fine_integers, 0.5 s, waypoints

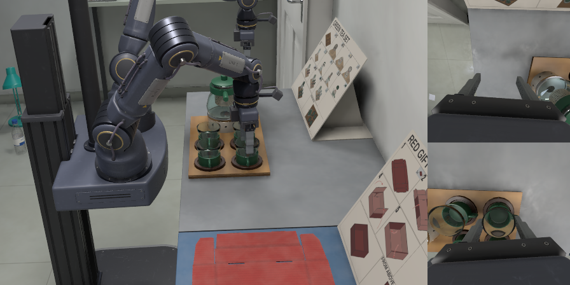R 413 -132 78, 1 0 -100, 9 -100 0, 70. L 463 318 152, 0 0 -100, -9 -100 0, 80. Base. Camera 264 -1587 871, 3 88 -48, 100 -6 -3
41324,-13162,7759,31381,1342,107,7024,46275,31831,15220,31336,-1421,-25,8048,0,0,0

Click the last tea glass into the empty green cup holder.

41364,-13183,7450,31377,1344,123,6013,46251,31840,15225,31346,-1422,-27,8048,4,-12,-1
